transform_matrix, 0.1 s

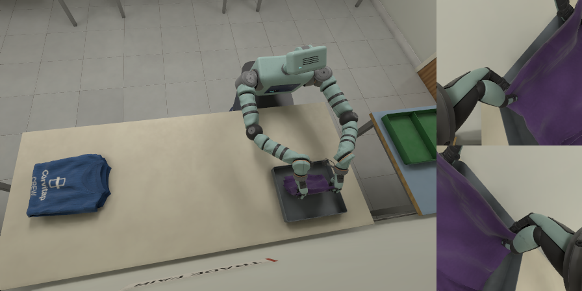R 773 -58 85, 10 0 -100, 99 8 10, 1, tips 14 36 102, 17 49 105, 4 50 104. L 772 122 86, 10 -1 -99, -99 7 -10, 0, tips 13 -34 104, 16 -47 106, 4 -46 104. Base. Camera 923 -579 1202, -39 12 -92, 15 99 6
right matrix: -0.077 0.992 0.099 0.773 0.997 0.077 0.004 -0.058 -0.004 0.099 -0.995 0.085; gripper: 0.001; thumb: 0.014 0.036 0.102; index: 0.017 0.049 0.105; middle: 0.004 0.050 0.104
left matrix: -0.069 -0.993 0.100 0.772 -0.998 0.069 -0.006 0.122 -0.001 -0.100 -0.995 0.086; gripper: 0.000; thumb: 0.013 -0.034 0.104; index: 0.016 -0.047 0.106; middle: 0.004 -0.046 0.104
base: 0.000 0.000 0.000

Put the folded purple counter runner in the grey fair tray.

right matrix: -0.078 0.989 0.123 0.783 0.997 0.077 0.007 -0.058 -0.003 0.123 -0.992 0.075; gripper: 0.000; thumb: 0.015 0.050 0.096; index: 0.017 0.036 0.100; middle: 0.004 0.045 0.102
left matrix: -0.069 -0.991 0.116 0.781 -0.998 0.068 -0.010 0.123 0.002 -0.116 -0.993 0.075; thumb: 0.015 -0.054 0.095; index: 0.017 -0.030 0.099; middle: 0.004 -0.042 0.101
